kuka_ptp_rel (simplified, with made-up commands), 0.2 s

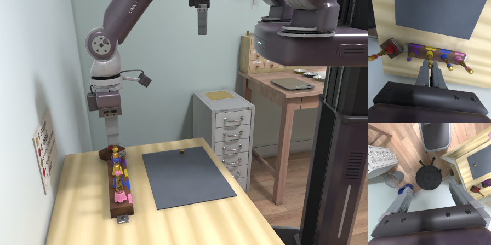R joints -11 7 5 135 0 33 11, 322 -138 330, 0 0 -100, 0 100 0, 94. L joints 17 48 40 51 0 41 2, 519 332 125, -1 0 -100, -33 94 0, 11. Torso joints 834. Base. Camera 285 980 431, 9 -92 -37, -100 -9 -2

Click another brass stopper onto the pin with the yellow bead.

L: PTP_REL {A1 -0.04, A2 0.28, A3 0.10, A4 -0.06, A5 0.00, A6 -0.31, A7 0.04}
L: GRIP(0.0)
